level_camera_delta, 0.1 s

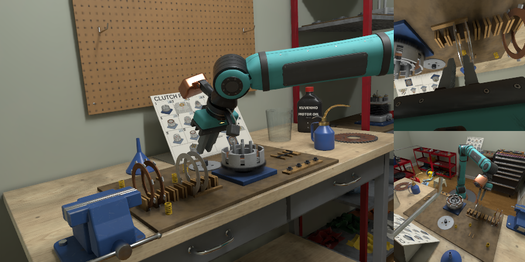R 4 212 863, -33 83 45, -81 0 -59, 16. Camera 361, -1 19 98, 100 8 0

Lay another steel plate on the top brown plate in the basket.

R495514507
